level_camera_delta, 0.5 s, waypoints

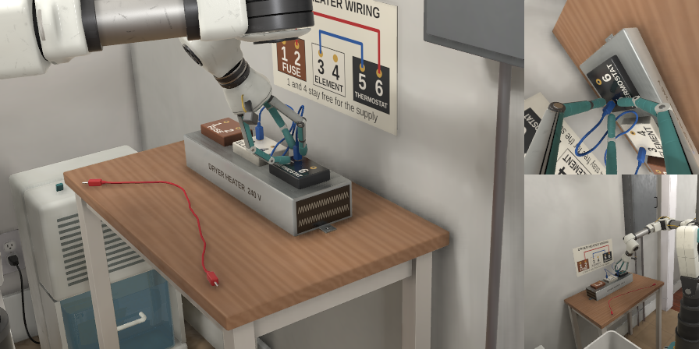R 21 601 1498, 45 83 33, -82 23 53, 25, tips 0 -19 200, 16 9 200, -16 9 199. Camera 719, -2 40 92, 100 6 0

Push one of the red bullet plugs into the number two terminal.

R493486494500500500511t500495499i505503500m495503500
